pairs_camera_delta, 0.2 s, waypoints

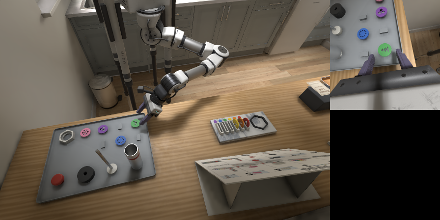R -115 32 741, -62 62 48, -29 -75 60, 60. Base. Camera 1533, -1 -62 -78

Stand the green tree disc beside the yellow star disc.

position x=-15 y=+16 z=+10 rotation rx=+0.0 ry=-0.1 rz=-0.2
